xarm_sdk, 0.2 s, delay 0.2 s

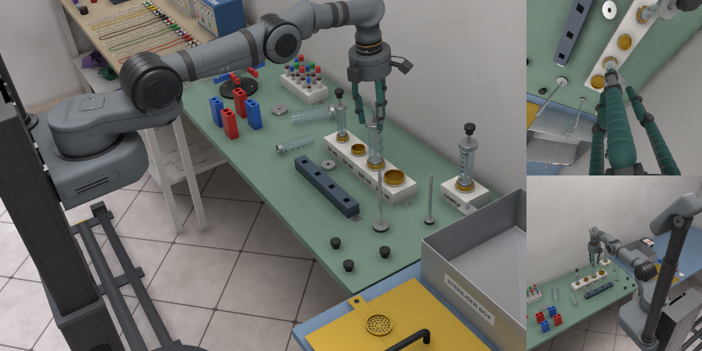R 742 -68 195, 4 -1 -100, 22 97 0, 51. Base. Camera -49 -1159 1069, 31 73 -60, 87 -47 -13
arm.set_servo_cartesian([741.8, -68.4, 194.8, 179.8, 2.5, 167.1])
arm.set_gripper_position(339)
base.move(0.0, 0.0, 0.0)

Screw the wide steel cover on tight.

arm.set_servo_cartesian([743.0, -68.3, 202.2, 179.9, 2.0, 167.1])
arm.set_gripper_position(350)
base.move(0.0, 0.1, 0.0)
